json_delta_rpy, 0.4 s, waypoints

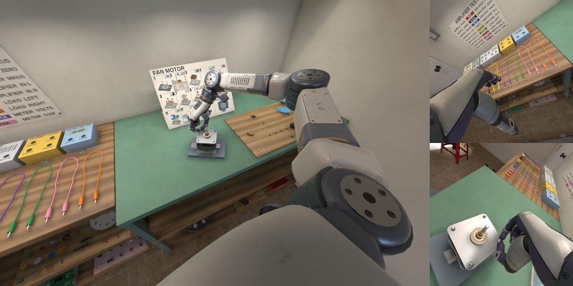R 558 -285 81, -11 0 -99, 14 99 -2, 0, tips 17 35 107, 19 55 108, 7 45 63, -10 42 56, -22 42 51. L 380 400 304, 0 0 -100, -100 0 0, 96, tips 15 12 123, 21 -106 124, 4 -106 125, -13 -107 122, -28 -104 102. Base. Camera 114 -47 529, 55 -40 -73, -59 -81 0

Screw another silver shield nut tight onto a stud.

{"right": {"position": {"x": 0.5, "y": -1.5, "z": -1.0}, "rotation": {"roll": -1.2, "pitch": 0.0, "yaw": -8.8}, "thumb": {"thumb_x": 3.1, "thumb_y": 18.9, "thumb_z": -12.8}, "index": {"index_x": 4.0, "index_y": -17.9, "index_z": -12.7}, "middle": {"middle_x": 0.0, "middle_y": -0.4, "middle_z": 0.2}, "ring": {"ring_x": -0.2, "ring_y": 0.2, "ring_z": -0.1}, "little": {"little_x": 0.7, "little_y": -0.9, "little_z": 0.5}}, "left": {"position": {"x": 0.4, "y": -0.2, "z": 0.0}}, "base": {"forward": -0.1, "left": -0.1, "turn_left": 0.0}}
